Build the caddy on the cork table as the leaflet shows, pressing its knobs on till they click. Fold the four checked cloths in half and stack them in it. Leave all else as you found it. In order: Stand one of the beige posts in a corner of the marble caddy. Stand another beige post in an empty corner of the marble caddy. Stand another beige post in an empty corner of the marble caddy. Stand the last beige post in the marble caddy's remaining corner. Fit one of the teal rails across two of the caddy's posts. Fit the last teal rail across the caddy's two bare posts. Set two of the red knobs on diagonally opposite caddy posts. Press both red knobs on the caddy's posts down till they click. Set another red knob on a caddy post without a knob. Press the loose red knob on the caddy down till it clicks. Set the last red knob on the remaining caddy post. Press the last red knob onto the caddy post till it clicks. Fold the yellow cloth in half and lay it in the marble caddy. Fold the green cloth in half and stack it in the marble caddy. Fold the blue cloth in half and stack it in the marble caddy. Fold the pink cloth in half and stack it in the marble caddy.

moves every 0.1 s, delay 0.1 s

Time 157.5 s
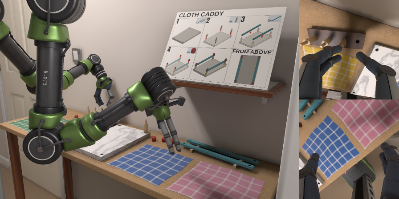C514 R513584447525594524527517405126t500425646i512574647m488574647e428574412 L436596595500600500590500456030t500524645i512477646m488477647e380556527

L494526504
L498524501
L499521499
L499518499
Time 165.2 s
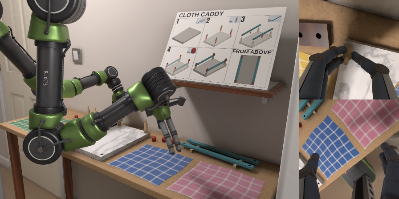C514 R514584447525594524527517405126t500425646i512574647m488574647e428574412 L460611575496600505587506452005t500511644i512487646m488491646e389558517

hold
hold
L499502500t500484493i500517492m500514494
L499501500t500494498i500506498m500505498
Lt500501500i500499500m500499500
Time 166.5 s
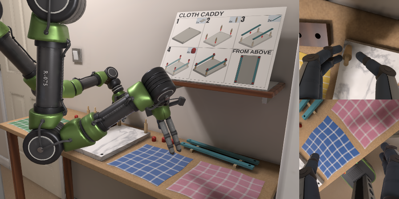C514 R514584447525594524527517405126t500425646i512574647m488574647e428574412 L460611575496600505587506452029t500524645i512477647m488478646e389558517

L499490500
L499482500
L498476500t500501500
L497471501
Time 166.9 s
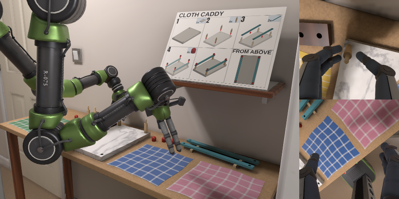C514 R514584447525594524527517405126t500425646i512574647m488574647e428574412 L460609576496600505587506452030t500524646i512477647m488477646e389558517

L496465502
L489466507
L476474516499499500500
L462485526499499499500
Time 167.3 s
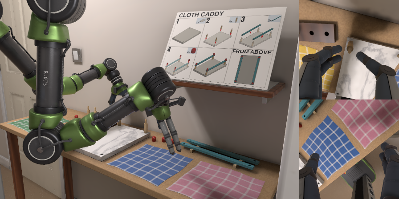C514 R514584447525594524527517405126t500425646i512574647m488574647e428574412 L459598576496600505587506452031t500524646i512477647m488477646e389557518

L452493533498498498500
L446498536498498498500
L444499537498498498500
L446499537498498499500
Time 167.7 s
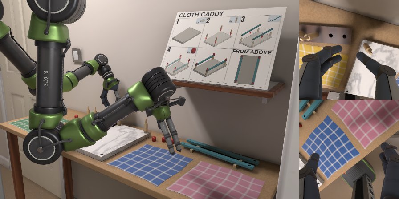C514 R514584447525594524527517405126t500425646i512574647m488574647e428574412 L445595586498600503588503453031t500524646i512477647m488477646e383557523

L449499535498498499500
L456503530
L466512522499499499500
L477520514
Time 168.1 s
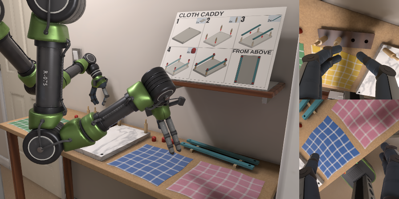C514 R513584447525594524527517405126t500425646i512574647m488574647e428574412 L428595598499600501589501455031t500524646i512477647m488477646e377556529

L488525507
L495525503
L498523500
L499520499
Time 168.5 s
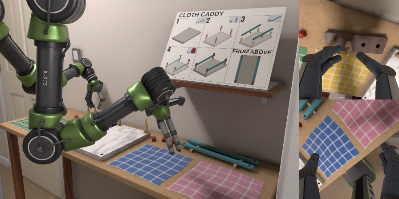C514 R513584447525594524527517405126t500425646i512574647m488574647e428574412 L422602602500600500590500455031t500524646i512477647m488477646e374556530

L500517499
L500513499
L500508499
hold
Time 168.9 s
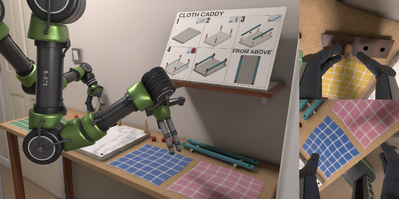C514 R513584447525594524527517405126t500425646i512574647m488574647e428574412 L422609602500600500590500456031t500524646i512477647m488477646e374556530

hold
hold
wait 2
Lt500495500i500505500m500504501
hold
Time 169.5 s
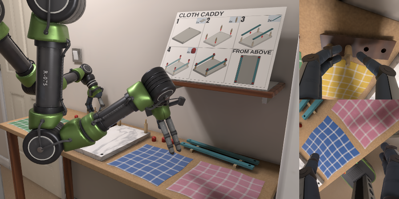C514 R513584447525594524527517405126t500425646i512574647m488574647e428574412 L422610602500600500590500456031t500524646i512477647m488477646e374556530

Lt500495500i500505500m500504500
Lt500495500i500505500m500506500
Lt500495500i500505500m500506500
Lt500495500i500505500
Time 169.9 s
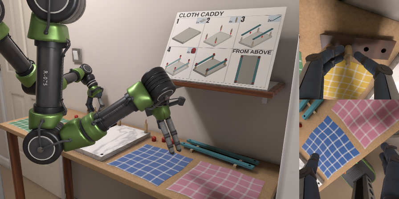C514 R513584447525594524527517405126t500425646i512574647m488574647e428574412 L422610602500600500590500456019t500518646i512483647m488482647e374556530

Lt500495500i500505500m500506500
Lt500495500i500505500m500506500
Lt500499500i500505500m500501500
Lt500496498i500502499m500504498
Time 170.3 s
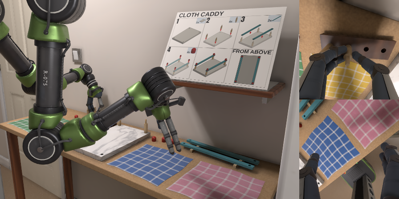C514 R513584447525594524527517405126t500425646i512574647m488574647e428574412 L422610602500600500590500456010t500514646i512488647m488486648e374556530

Lt500486494i500509496m500511495
Lt500480490i500513494m500516493
Li500513494
Li500513494m500516493
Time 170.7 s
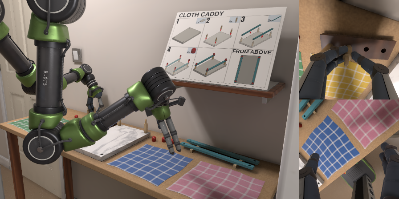C514 R513584447525594524527517405126t500425646i512574647m488574647e428574412 L422610602500600500590500456006t500511645i512490646m488487647e374556530

Lt500484492
Lm500517493
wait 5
L500499499
hold
hold
L500492499
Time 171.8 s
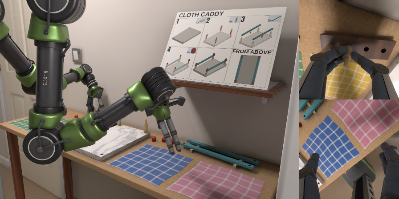C514 R513584447525594524527517405126t500425646i512574647m488574647e428574412 L422610602500600500590500456006t500511644i512490646m488487647e374556530

L500485499
L500477499
L500474497
L502475489
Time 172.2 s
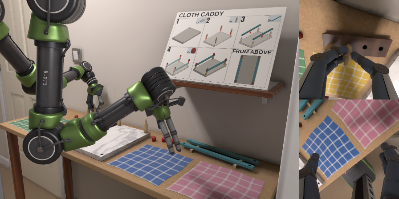C514 R513584447525594524527517405126t500425646i512574647m488574647e428574412 L422605602500600501590500456006t500511644i512490646m488487647e374556530

L505480479500501500500
L508487465
L511493454500502501500
L513498445500502501500
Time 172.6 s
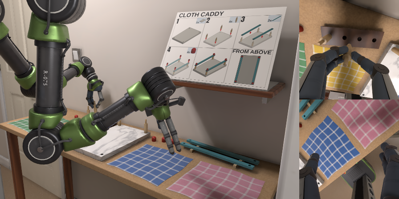C514 R513584447525594524527517405126t500425646i512574647m488574647e428574412 L424599595500600501589500455006t500511644i512490646m488487647e374558526

L515500440500502501500t500482491i500514494m500519491
L515500437500502501500t500483492i500513494m500518492
L515500437500503501500t500484493i500512495m500517492
L515500437t500482491i500514494m500519491
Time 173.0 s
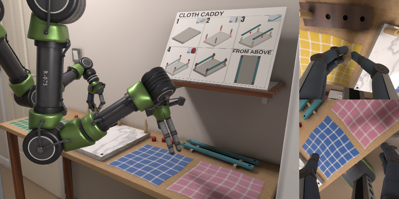C514 R513584447525594524526517405126t500425646i512574647m488574647e428574412 L429599575499600502588502453006t500511644i512490646m488487647e373566513

L515500437499503501500t500480490i500516493m500521490
L515500437t500477488i500517492m500523489
L515500437499502501500t500480490i500515493m500521490
L515500437499502501500t500479489i500516493m500522490
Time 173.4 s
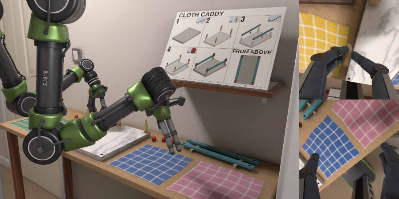C514 R514584447525594524527517405126t500425646i512574647m488574647e428574412 L434599555498600501587503450005t500511644i512491646m488487647e370570500

L515500437500503501500t500481491i500514494m500520491
L515500437t500485493i500511495m500517492
L515500437500502501500
L515500437499502500500
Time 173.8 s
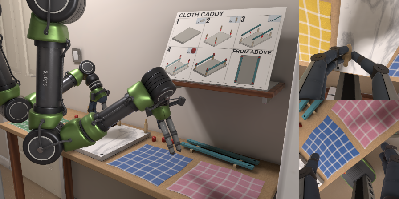C514 R514584447525594524527517405126t500425646i512574647m488574647e428574412 L440599534496600502585504448006t500511644i512491646m488487647e367573490

L515500437499503500500
L515500438
L515500439500502501500t500482491i500513494m500519491
L513500443500502501500t500480490i500515493m500521490
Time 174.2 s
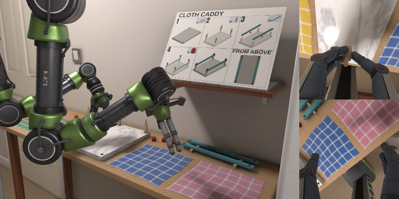C514 R514584447525594524527517405126t500425646i512574647m488574647e428574412 L445599513495600502584505446006t500511644i512491646m488487647e363574483

L512500447t500484493i500511495m500517492
L510500454499502500500
L509501461499502500500i500512495m500518492
L507504470i500511495
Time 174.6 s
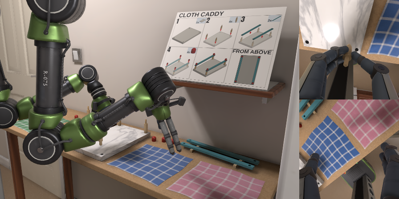C514 R514584447525594524527517405126t500425646i512574647m488574647e428574412 L449599496494600502583506444006t500511645i512491646m488487647e361574480

L505507477500501500500
L502506486
hold
hold
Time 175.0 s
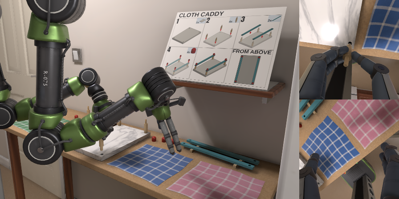C514 R514584447525594524527517405126t500425646i512574647m488574647e428574412 L451601489494600502582506443006t500511645i512491646m488487647e361574479

hold
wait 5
L499503500
L499507500499500499500
L499509500
